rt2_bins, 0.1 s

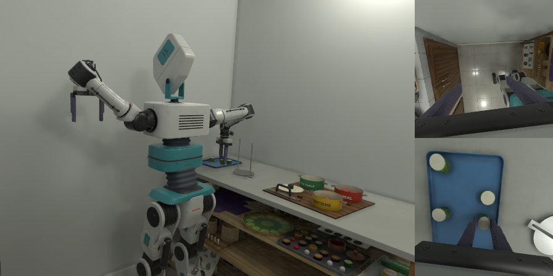R 254 -644 42, 0 0 -100, -99 13 0, 35. L 331 341 362, 0 0 -100, 0 -100 0, 128. Base. Camera -1136 1022 527, 68 -72 -15, -72 -69 6

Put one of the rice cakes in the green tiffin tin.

0 127 126 138 128 128 128 186 128 128 128 128 128 128 0 128 128 128
